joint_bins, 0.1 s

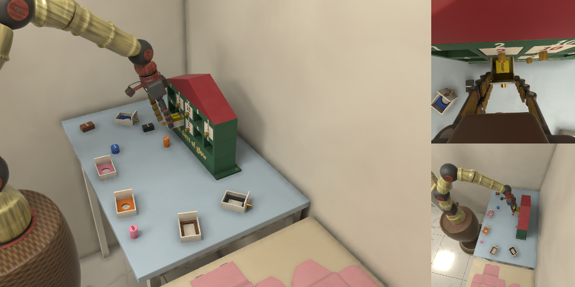R joints 1 10 20 98 -7 38 22, 639 -32 114, 24 -8 -97, -31 -95 0, 55. Torso joints 129. Base. Camera -149 -967 881, 61 54 -59, 67 -74 1

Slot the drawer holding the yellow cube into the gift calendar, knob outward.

129 131 127 124 128 129 127 100 128 128 128 128
